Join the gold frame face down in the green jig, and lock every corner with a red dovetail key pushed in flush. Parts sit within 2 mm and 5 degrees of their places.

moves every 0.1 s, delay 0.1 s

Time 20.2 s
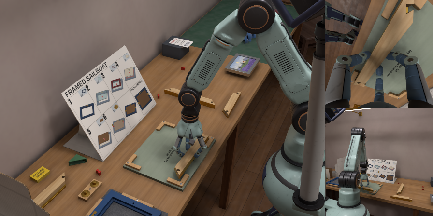C536 R524743515502600495412504547038t500470646i521515645m479515645e565605512

R502504500502500499500
R501506499503499498500
R500506498503499498500
R500504498502500499500
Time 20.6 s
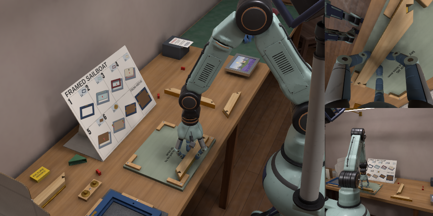C536 R524745515504600498412504547038t500470646i521515645m479515645e564606511

R500501499501500500500
R500501499
hold
hold
R500500500t500504499i498497500m502497500
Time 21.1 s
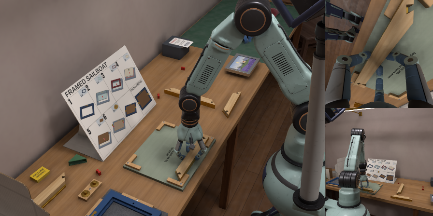C536 R524745515504600499412504547038t500471646i521515645m479515645e563607511

Rt500502500i499499500m501499500
Rt500499500i501501500m499501500
R500499500t500497500i503501500m497502500
R500493500t500495500i505502500m495502500
R501485502t500483500i517508501m483508501
R507476513501500501500t500486500i516507501m484507501
R515470527501499503500
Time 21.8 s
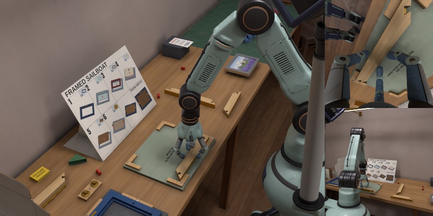C536 R524742515504600499412504547051t500463647i526518646m473518646e565605510

R523475540502499506500t500498500m494502500
R529483550504499509500i503501500
R531490554506500510500
R532492556507499508500
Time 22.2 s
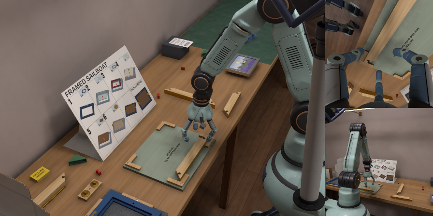C536 R533732531495600502411495546075t500454647i539523646m461523646e581597513

R531495556507499505500
R531497556507499503500
R531499557507499500500
R531501557506500498500
